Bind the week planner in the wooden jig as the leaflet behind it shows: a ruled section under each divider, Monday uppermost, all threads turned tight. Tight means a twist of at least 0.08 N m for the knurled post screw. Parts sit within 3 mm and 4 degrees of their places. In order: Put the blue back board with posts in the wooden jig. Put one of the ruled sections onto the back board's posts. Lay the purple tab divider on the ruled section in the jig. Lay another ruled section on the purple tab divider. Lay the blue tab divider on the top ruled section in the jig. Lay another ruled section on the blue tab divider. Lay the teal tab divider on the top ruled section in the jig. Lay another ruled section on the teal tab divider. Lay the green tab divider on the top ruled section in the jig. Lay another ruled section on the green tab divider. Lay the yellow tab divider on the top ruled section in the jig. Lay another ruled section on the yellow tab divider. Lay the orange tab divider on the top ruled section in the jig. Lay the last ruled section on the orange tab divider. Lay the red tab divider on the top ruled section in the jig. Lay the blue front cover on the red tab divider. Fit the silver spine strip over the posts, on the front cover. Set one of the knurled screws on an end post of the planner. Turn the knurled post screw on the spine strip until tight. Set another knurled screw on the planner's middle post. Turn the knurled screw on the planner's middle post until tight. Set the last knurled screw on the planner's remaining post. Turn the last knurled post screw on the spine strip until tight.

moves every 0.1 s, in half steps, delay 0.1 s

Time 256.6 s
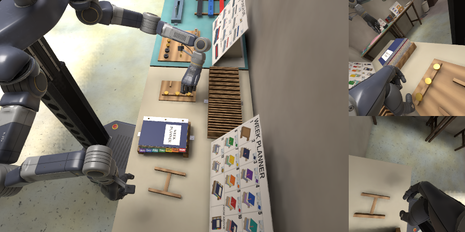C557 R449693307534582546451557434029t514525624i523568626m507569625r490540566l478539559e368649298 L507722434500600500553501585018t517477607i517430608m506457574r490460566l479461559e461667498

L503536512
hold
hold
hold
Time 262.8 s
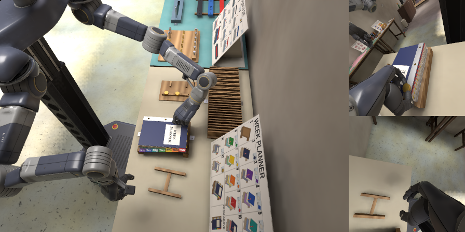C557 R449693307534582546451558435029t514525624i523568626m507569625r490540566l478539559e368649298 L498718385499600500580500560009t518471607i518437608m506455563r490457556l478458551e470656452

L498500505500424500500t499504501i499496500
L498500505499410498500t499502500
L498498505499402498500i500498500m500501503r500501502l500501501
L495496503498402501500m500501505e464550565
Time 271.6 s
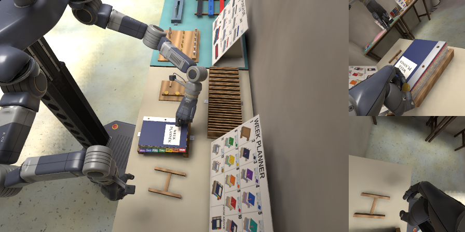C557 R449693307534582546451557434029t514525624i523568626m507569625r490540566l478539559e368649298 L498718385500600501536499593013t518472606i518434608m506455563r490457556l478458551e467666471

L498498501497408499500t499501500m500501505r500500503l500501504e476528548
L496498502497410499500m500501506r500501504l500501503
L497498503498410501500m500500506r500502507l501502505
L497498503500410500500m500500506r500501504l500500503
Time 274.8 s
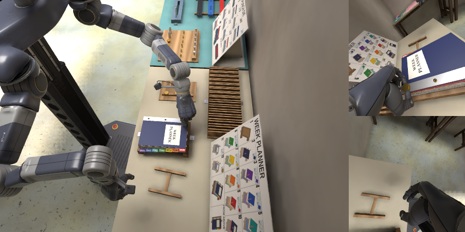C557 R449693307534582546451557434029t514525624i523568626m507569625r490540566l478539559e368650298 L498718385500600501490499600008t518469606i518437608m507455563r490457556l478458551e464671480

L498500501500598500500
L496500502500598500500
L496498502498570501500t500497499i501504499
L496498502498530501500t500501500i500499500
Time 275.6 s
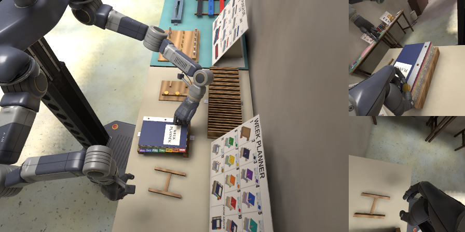C557 R449693307534582546451557434029t514525624i523568626m507569625r490540566l478539559e368650298 L498718385500600500569500573012t518472607i517435608m507455563r490457556l478458551e470660459

Lm500501505r500502503l500500502
L500500504500472500500t500500499i500499499m500502507r500502506l501502505e499510531
L500500504500430500500m500502508r500501504l500502503
L499498507500406500500m500500506r500500502l500502505
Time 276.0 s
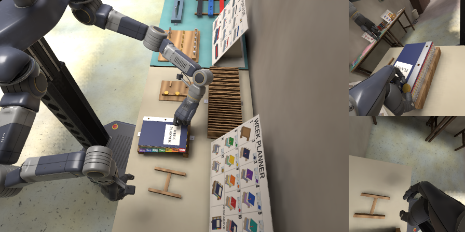C557 R449693307534582546451558435029t514525624i523568626m507569625r490540566l478539559e368649298 L498718385500600500563500578014t518474607i517433608m507456567r490459559l478459553e470661462

L498496505497402499500m500499504r500500502l500501504e474540582
L497496503497406499500l501501504
L496498502498412501500m500500502r500500502
L497498499498414501500r500500502
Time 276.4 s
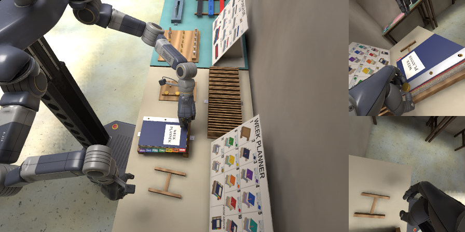C557 R449693307534582546451557434029t514525624i523568626m507569625r490540566l478539559e368649298 L499718386500600500497500600015t517474606i517432607m507456573r490459562l478461558e465670480

L498498501500414500500
L499500503500414500500r499500502
L497500503500410500500
L497498503500404500500e489522448
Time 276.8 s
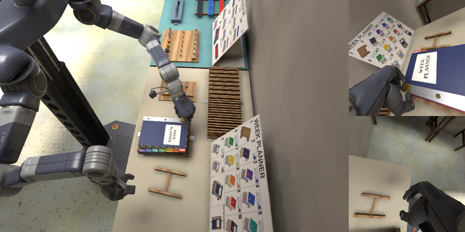C557 R449693307534582546451557434029t514525624i523568626m507569625r490540566l478539559e368649298 L498718385500600500438500579014t517474606i517432607m507457574r490459565l479461559e460676481

L499500503502400499500r500501501
L499500503502400499500
L497500503502402499500e500492410
L497500503503402501500
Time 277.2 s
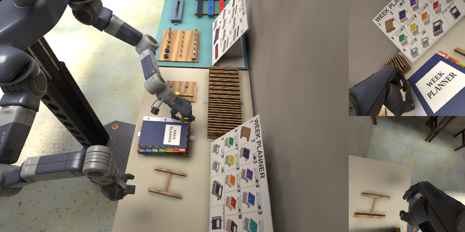C557 R449693307534582546451557434029t514525624i523568626m507569625r490540566l478539559e368650298 L498718386500600499402500518014t517474606i517432607m507457574r490460566l479461559e457680468

L499500503501400502500
L496500502501400502500t500495500i500505500e493468400
L495498503503402501500
L495498503502412499500i500505500
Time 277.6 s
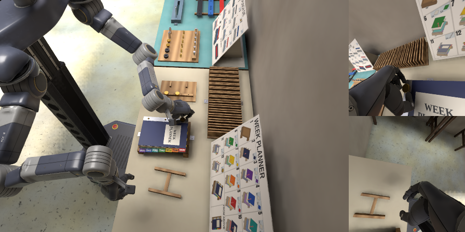C557 R449693307534582546451557434029t514525624i523568626m507569625r490540566l478539559e368649298 L498718386500600499415499447013t517473606i517433608m507457574r490460566l479461559e457675448

L495500503500446500500t500501499i500501499
L497498503500490500500t501495498i501506497m500500498r500499498l500499498
L500498504500542500500t501490495i502512494m500500497r500500497l501500497
L500498504500582500500t502487494i503514493m500500497r500500497l501500497e515532575
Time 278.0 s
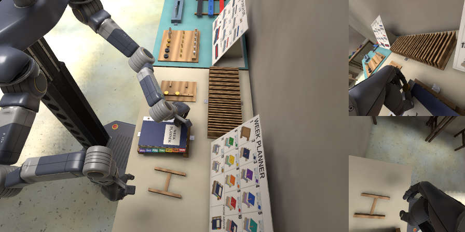C557 R449693307534582546451557434029t514525624i523568626m507569625r490540566l478539559e368649298 L498718385500600500443500418009t517470606i518436607m507457574r490460566l479461559e455670437

L500498504500598500500m500500497r500500497l501500497
L499498503500598500500t501485493i503515492m500500497r500500497
L501500502500596500500i502515493m500500497r500500497l500500498e508520593
L501500502500598500500t500486494m500500497r500500497l500500498
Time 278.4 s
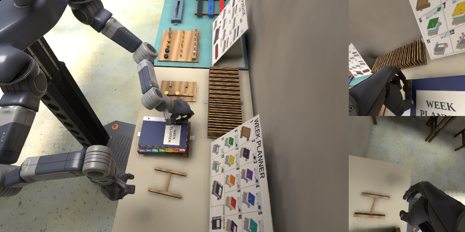C557 R449693307534582546451557434029t514525624i523568626m507569625r490540566l478539559e368649298 L498718386500600500404500471008t518470606i519437608m507456570r490460561l479461555e457678455

L499500503500598500500t501487494i502514493m500500497l500499498
L498500501500598500500t500488494i502513493m500500497r500499497l500499498e504498580
L498500501500598500500t500489495i502512494m500500497
L498500501500596500500l500499499
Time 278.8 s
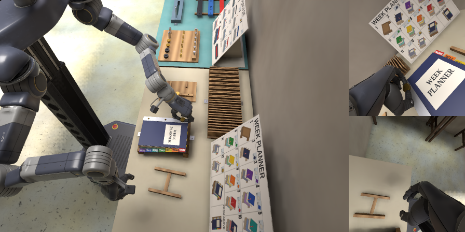C557 R449693307534582546451558434029t514525624i523568626m507569625r490540566l478539559e368650298 L498718386500600500410500543008t518469606i518437608m507456566r490460558l479460553e458679474

L498502501500590500500t500490495i502511494m500499498r500499499l500499499e520468539
L499502503500586500500t500491496
L499502503500586500500i502510495m500499499r500499499l500499499
L499500503501584502500r500498499
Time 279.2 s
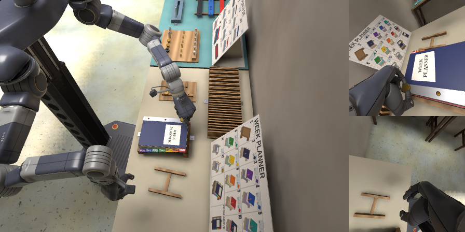C557 R449693307534582546451557434029t514525624i523568626m507569625r490540566l478539559e368649298 L498718385500600500458500591008t518470606i518437608m507456563r490459557l478459551e462673482

L499500503501586502500
L499502503500590500500
L496502502500594500500
L497502503501598502500
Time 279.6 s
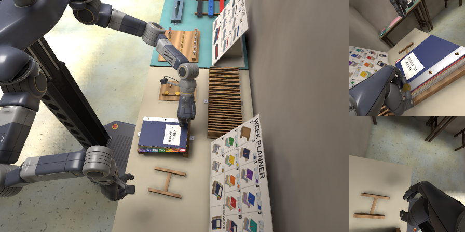C557 R449693307534582546451557434029t514525624i523568626m507569625r490540566l478539559e368649298 L499718385500600500521500598009t518470606i518437608m507455563r490457556l478458551e467667476

L496500502501580502500t500495498i501506497
L496500502500542500500t500499500i500501500
L497500503500494500500t500501500i500499500
L498500505503444501500t500503501i500497500e494524560
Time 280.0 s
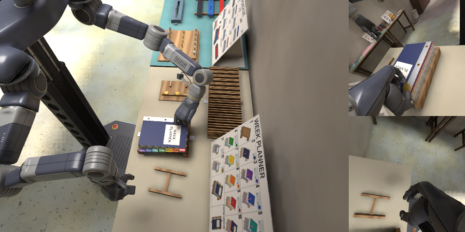C557 R449693307534582546451557434029t514525624i523568626m507569625r490540566l478539559e368649298 L498718385500600499568500573009t518470606i518437608m507455563r490457556l478458551e470660460

L498500505502414499500t500504501i500496500
L498500505500406500500t500503501
L497498503498408501500t500501499
L496498502498410501500t499500499m500501505r500502504l501502504e466542542
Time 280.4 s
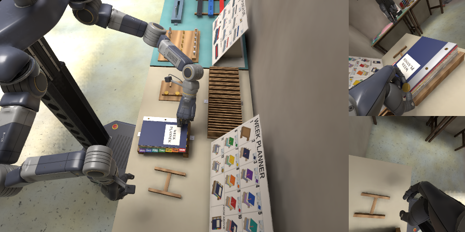C557 R449693307534582546451557434029t514525624i523568626m507569625r490540566l478539559e368649298 L499718386500600501521499598015t518474607i518433608m507455563r490457556l478458551e467667476

L496498502497410499500m500501506r500501504l500501503
L498498501499410498500m500500506r500502507l501502506
L499498503500410500500m500500506r500501504l500501503
L497500503500408500500m500500505r499500503l500500503
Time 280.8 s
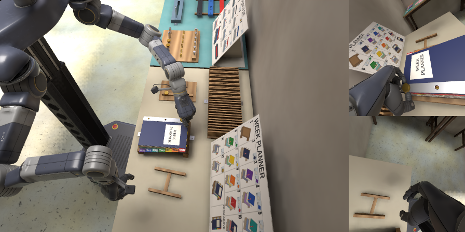C557 R449693307534582546451557434029t514525624i523568626m507569625r490540566l478539559e368649298 L498718385500600500456500590014t517474606i518432608m507456569r490459561l478460555e461675482

L497500503500404500500r500500502l500500502
L499500503500402500500r500500502l501501502e493514433
L499500503503400501500r500500502l500500501
L499500503503400501500m500500501r500500502l500500501
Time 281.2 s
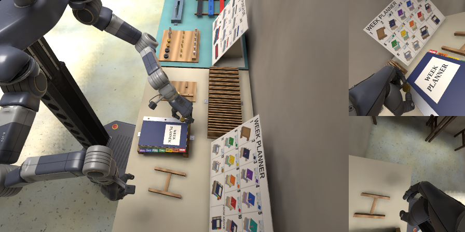C557 R449693307534582546451557434029t514525624i523568626m507569625r490540566l478539559e368650298 L498718386500600499408500540014t517474606i518432608m507456574r490459564l478461558e456681473

L497500503502400499500e502482404
L495500504503400501500
L495498504503402501500t500497500i500504500
L495500503503402501500t500495500i500506500
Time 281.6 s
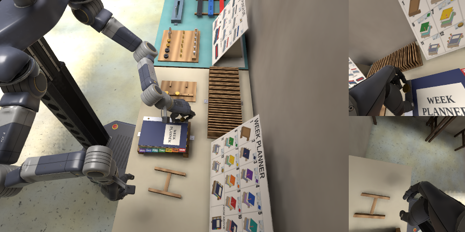C557 R449693307534582546451557434029t514525624i523568626m507569625r490540566l478539559e368649298 L498718386500600499406500467014t517474606i518432608m507456574r490459566l478461559e456678454

L496500502501406502500
L495498503500438500500t500500499i500501499
L495498503t501495497i501505496m500500498r500500498l501500499
Lt501489495i502511493m500500497r500500497l501500497
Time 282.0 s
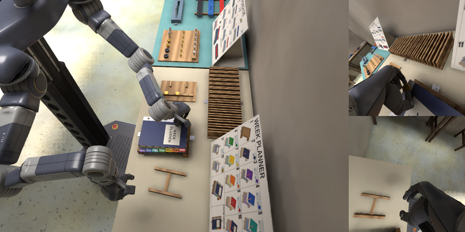C557 R449693307534582546451557434029t514525624i523568626m507569625r490540566l478539559e368649298 L498718386500600500443500418010t517471607i517436608m507456574r490459566l478461559e454671436

Lt502487494i503514492m500500497
Li503513493m500500497r500500497l501500497
Lt502486494i503515493m500500497r500500497
L499498503500518500500m500500497l500500498e509502516
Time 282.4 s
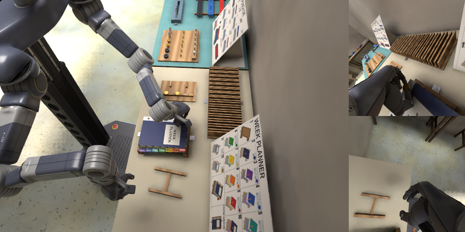C557 R449693307534582546451557434029t514525624i523568626m507569625r490540566l478539559e368649298 L497718386500600500444500417008t518469606i518436607m507456571r490459563l479461556e454671436

L502498504500556500500t501487494m500500497r500500497l500500498
L502498504500586500500i501514493m500500497l500500498
L502500504500598500500t500489495i501513493m500500497r500499497l500499498
L501500502500598500500i502512493m500500497e509526592
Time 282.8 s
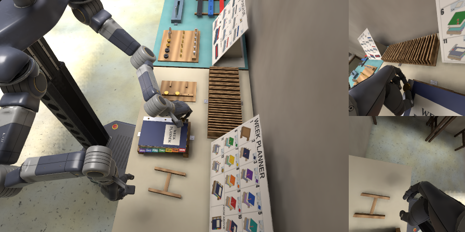C557 R449693307534582546451558434029t514525624i523568626m507569625r490540566l478539559e368649298 L498718386500600500418500443008t518469606i518437608m507456567r490460559l479461553e456676446

L501500502500596500500t500490495i502511494m500500497r499499498l500499499
L499500503500598500500m500499498r499499498l500499499
L499500503500598500500t501491496e500506586
L499500503500598500500i502510495r500499499l500499499
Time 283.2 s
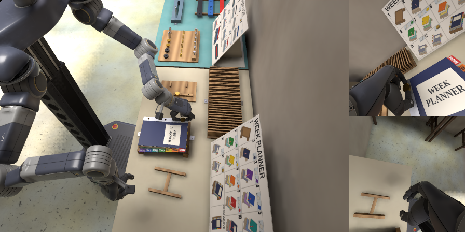C557 R449693307534582546451558434029t514525624i523568626m507569625r490540566l478539559e368650298 L498718386500600500401500513008t518469606i518437608m507456563r490458557l478459552e456681466

L498500501500598500500r500499499
L498500501500596500500e519474551
L496500502500592500500
L496500502500588500500
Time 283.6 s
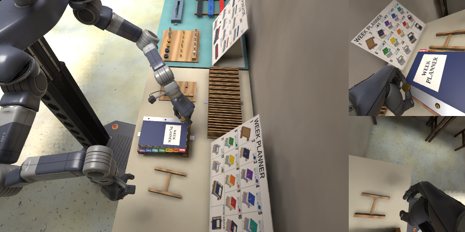C557 R449693307534582546451557434029t514525624i523568626m507569625r490540566l478539559e368650298 L499718386500600501435500576009t518469606i518437608m507455563r490457556l478458551e459678480

L496500502501588502500
L496500502501590502500
L496500502501592502500
L496500502501596502500
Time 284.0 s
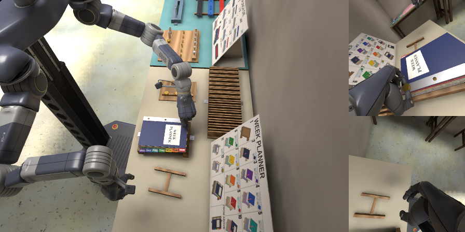C557 R449693307534582546451557434029t514525624i523568626m507569625r490540566l478539559e368650298 L499718385500600501496499600009t518469606i518437608m507455563r490457556l478458551e464670480

L496500502500598500500
L496500502498592501500t500494497i502508496
L496500502498558501500t500498499i501503499
L497500503500516500500t500501500i500499500
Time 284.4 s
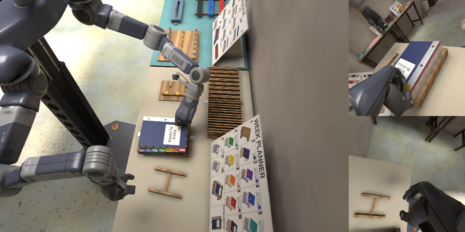C557 R449693307534582546451557434029t514525624i523568626m507569625r490540566l478539559e368649298 L498718385500600500562500579009t518469606i518437608m507455563r490457556l478458551e470662463

L498500505502464499500t500502500i499498500e497516541
L498500505502422499500t500504500i499496500
L498500505499404498500t500503500
L499498503497402499500e474536578
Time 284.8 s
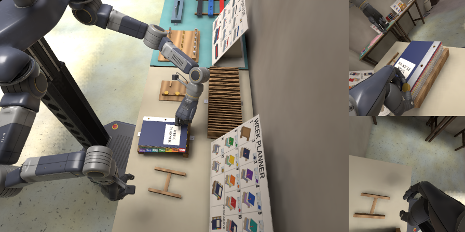C557 R449693307534582546451558434029t514525624i523568626m507569625r490540566l478539559e368650298 L498718385499600501545499589012t518472606i517434608m507455563r490457556l478458551e469664469

L498496501497408499500m500501503r500501502l500501501
L498496501498412501500m500501507r500503503l501503503
L496498502498414501500m500502507r500502506l501502505
L497498503500414500500t499500500m500500506r500501504
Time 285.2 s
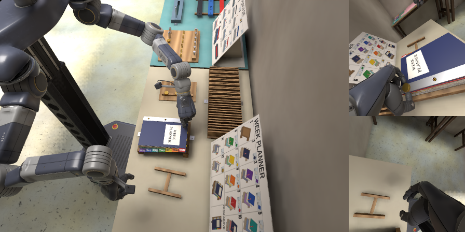C557 R449693307534582546451557434029t514525624i523568626m507569625r490540566l478539559e368650298 L498718385500600500477500597014t518474606i517432608m507456566r490459558l478460552e463671482

L499498503500412500500m500500504l500500502
L499500503500408500500m500500503r500500502l500500502
L499500503502404499500r500500502
L499500503502400499500r500500502e494510426
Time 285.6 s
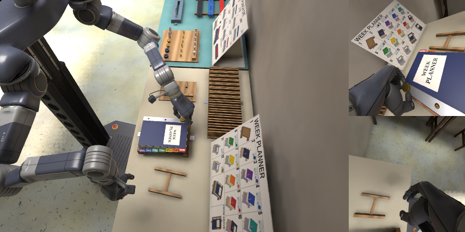C557 R449693307534582546451557434029t514525624i523568626m507569625r490540566l478539559e368650298 L498718386499600499422500563014t517474606i517432608m507457573r490460562l478461556e459678479

L497500503502400499500r500500502l500500502
L497500503502400499500r500500502e502488409
L497500503502402499500m500500501r500500502
L499498503503402501500l501500501
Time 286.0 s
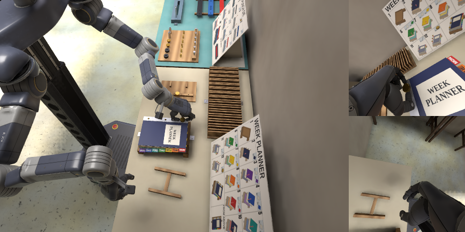C557 R449693307534582546451557434029t514525624i523568626m507569625r490540566l478539559e368649298 L498718386500600499400500494014t517474606i517432608m507457574r490460565l478461559e458679462

L496498502501400502500t501495500i501506499
L495498503501400502500e490458401
L495500503501420502500
L496498502500460500500t500500499
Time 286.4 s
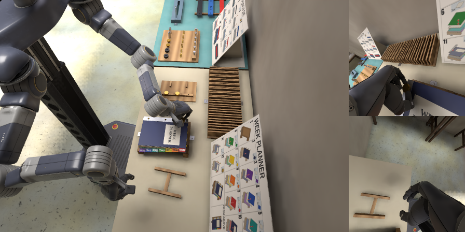C557 R449693307534582546451557434029t514525624i523568626m507569625r490540566l478539559e368650298 L498718386500600500431499428009t517471606i518436608m507457574r490460566l479461559e456673441

L497498503500508500500t500494497i501507497m500500498r500500498l500500498
L500498504500556500500t501489494i502513493m500500497r500500497
L500500504500588500500t502487494i503514492m500500497r500500497l501500497
L499498503500598500500t501486494i503515492m500500497r500500497e514530593
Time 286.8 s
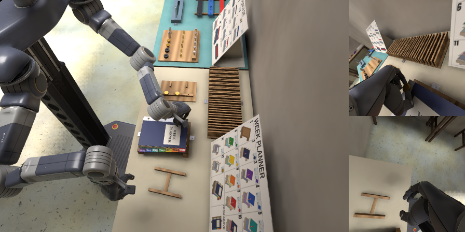C557 R449693307534582546451557434029t514525624i523568626m507569625r490540566l478539559e368650298 L498718386499600500430499429008t517470606i518437608m507457573r490460564l479461558e456673441

L499498503500598500500m500500497r500500497l501499498
L499500503499598498500i502514493m500500497r500500497l500500498
L499500503499598498500t500488495i502513493m500500497r500500497l500500498e502512591
L499500503500596500500t500489495m500500497l500500498
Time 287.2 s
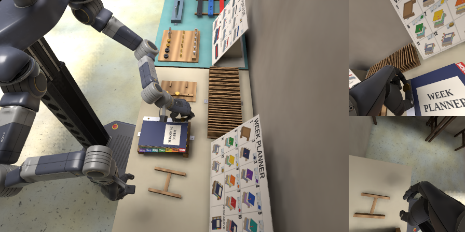C557 R449693307534582546451557434029t514525624i523568626m507569625r490540566l478539559e368650298 L498718386500600500400500495008t518470606i518437608m507457569r490460561l479460555e457679462

L499500503500596500500i502512494m500500497r500499497l500499498
L499500503500598500500t500490496m500500497l500499498e510482566
L499500503500596500500t500491496
L499502503500590500500i502511494m500499498r500499499l500499499
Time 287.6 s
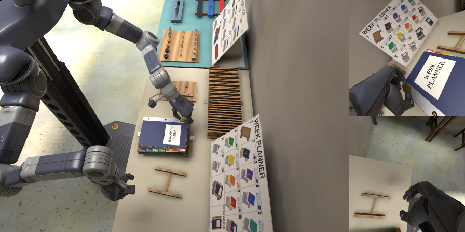C557 R449693307534582546451557434029t514525624i523568626m507569625r490540566l478539559e368649298 L498718386500600501422500563008t518470606i518437608m507457565r490459558l479460552e459678478

L499502503500586500500
L499502503499584503500m500499499r499499499l500499499
L499500503499584503500r499499499
L499500503500586500500
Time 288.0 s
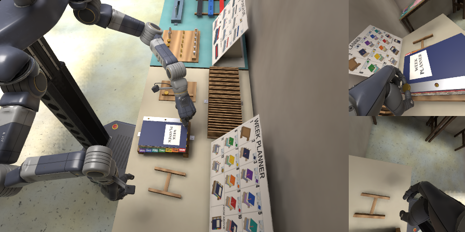C557 R449693307534582546451557434029t514525624i523568626m507569625r490540566l478539559e368649298 L498718385500600501477500597008t518469606i518437608m507456563r490458557l478459551e464671482

L498502501500590500500r500499499
L498502501501594502500
L498502501501596502500t500492497i502510495r500499500
L498500501501570502500t500496499i501505498
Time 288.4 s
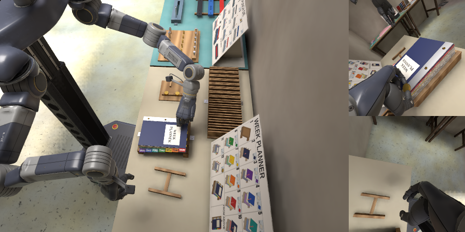C557 R449693307534582546451557434029t514525624i523568626m507569625r490540566l478539559e368649298 L498718385501600500543499590008t518470606i518437608m507455563r490457556l478458551e469664470

L498500501501532502500t500501500i500500501r500501500
L497500503t500502500i500498500r500501500
Lt499503500i499497500
Lt499503500i499497500
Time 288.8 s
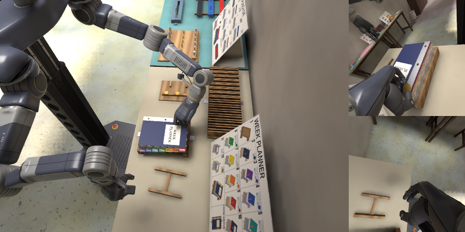C557 R449693307534582546451557434029t514525624i523568626m507569625r490540566l478539559e368649298 L498718385500600500569500572010t518471606i518436608m507455563r490458556l478458551e470659459

hold
Li500498500m500501502r500501502l500501501
Lm500501504r500501504l500501503
L499498503500488500500i500500499m500501506l500501503
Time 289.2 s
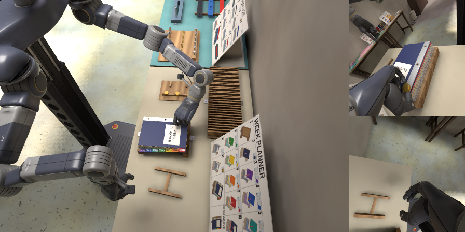C557 R449693307534582546451557434029t514525624i523568626m507569625r490540566l478539559e368649298 L498718385500600500569500572014t518474606i517433608m507456563r490458556l478459551e470659459

L499498503500450500500m500500506r500502503e496522559
L500500504500416500500m500500506r500502503l501502503
L496498506498406501500r500502503l501502503
L495496504497406499500m499500503r500500502l501501503
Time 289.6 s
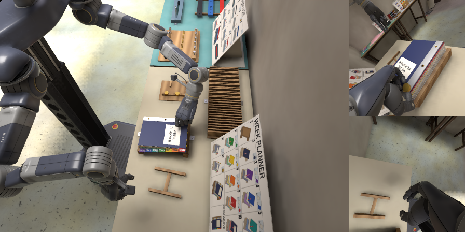C557 R449693307534582546451558435029t514525624i523568626m507569625r490540566l478539559e368650298 L499719385500600501541499591014t518474606i517432608m507457571r490461561l478460555e469664470

L496498502497408499500r500500502e467542548
L498498501498410501500m500500501l500500502
L498498501498412501500r500500502
L498498501500412500500r500499501l500500502
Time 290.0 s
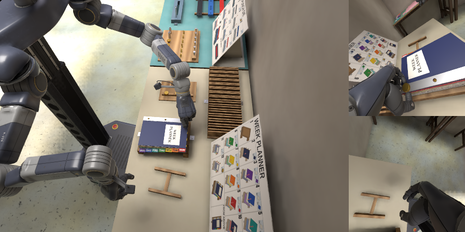C557 R449693307534582546451557434029t514525624i523568626m507569625r490540566l478539559e368650298 L498718386500600500474499597014t518474606i517432608m506457574r490461564l479461558e462673482

L497500503500408500500r500499501
L497500503500404500500r500499501
L499500503502402499500
L499500503502400499500e497504422
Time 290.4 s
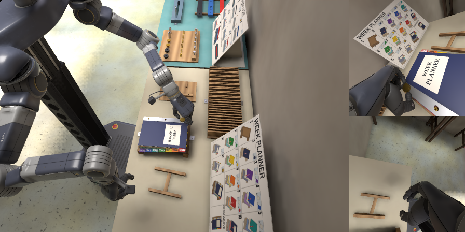C557 R449693307534582546451557434029t514525624i523568626m507569625r490540566l478539559e368650298 L498718386499600499419500558014t517474606i517432608m506457574r490460565l478461559e457680477

L497500503502400499500
L497500503502402499500
L497500503503402501500e501478401
L497500503501400502500t500499500i500501500
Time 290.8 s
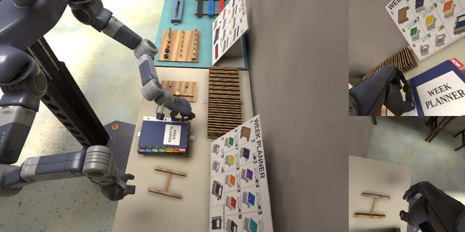C557 R449693307534582546451557434029t514525624i523568626m507569625r490540566l478539559e368649298 L498718386500600499401500489014t517474606i517432608m506457574r490460566l478461560e456680460

L496498502501400502500t500495500i501505500
L495500503503404501500
L495498503503432501500i500505500
L496498502500472500500t500498499i500502499
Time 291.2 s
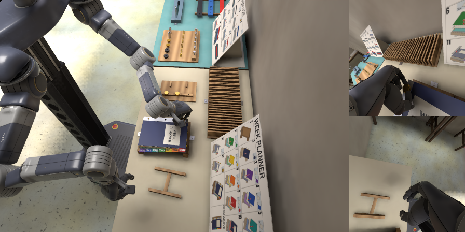C557 R449693307534582546451557434029t514525624i523568626m507569625r490540566l478539559e368650298 L498718386500600500434500425009t517471606i518436608m506457574r490460566l478461560e454673439

L499500503500522500500t501493496i501508495m500500497r500500498l501499498e507506521
L498500505500568500500t502487494i503513492r500500497
L500498504500594500500m500500497r500500497l501500497
L500498504500598500500t501485494i503515493m500500497r500500497l500500497e510532594
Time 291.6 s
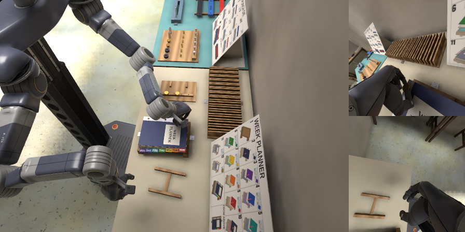C557 R449693307534582546451557434029t514525624i523568626m507569625r490540566l478539559e368650298 L498718386500600500426500432008t518470606i518437607m507457571r490460564l479460558e455674442

L499498503500598500500m500500497r500500497
L499500503500598500500t501486494i502514493m500500497r500500497l500500498
L499500503500598500500t501487494i501513493m500500497r500500497l501499498e502510590
L498500501500598500500t501488494i501512493m500500497l501499498
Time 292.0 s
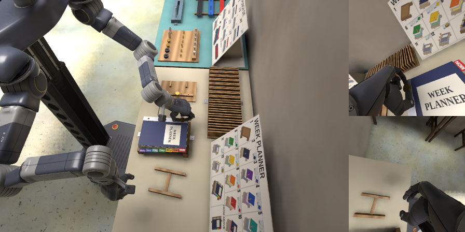C557 R449693307534582546451557434029t514525624i523568626m507569625r490540566l478539559e368650298 L498718386499600500400499500008t518469606i520437608m507457568r490460560l479460555e456680462

L498500501500598500500t501489495i501512494m500500497r500499498l500499498
L498500501498598501500i501511494r500499498l500500498e513482562
L498500501498594501500t501490495m500499498l500499498
L498502501500590500500r499499499l500499499
